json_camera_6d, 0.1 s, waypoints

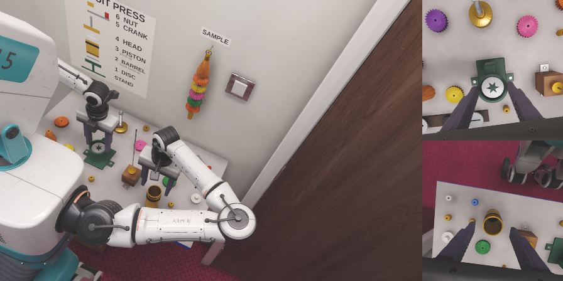R -184 153 1081, -24 61 76, -91 -41 3, 74. L -408 15 1178, -24 61 76, 92 40 -3, 62. Base. Camera 1091, 24 -61 -76
{"right": {"position": [-0.184, 0.153, 1.081], "rotation": [-0.328, 0.684, -0.652, -0.913, -0.406, 0.034], "gripper": 0.074}, "left": {"position": [-0.408, 0.015, 1.178], "rotation": [0.319, -0.687, 0.653, 0.916, 0.400, -0.027], "gripper": 0.062}, "base": [0.000, 0.000, 0.000]}

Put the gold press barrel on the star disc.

{"right": {"position": [-0.184, 0.153, 1.081], "rotation": [-0.328, 0.684, -0.652, -0.913, -0.407, 0.033], "gripper": 0.074}, "left": {"position": [-0.407, 0.011, 1.173], "rotation": [0.328, -0.684, 0.652, 0.913, 0.406, -0.034], "gripper": 0.062}, "base": [0.000, 0.000, 0.000]}
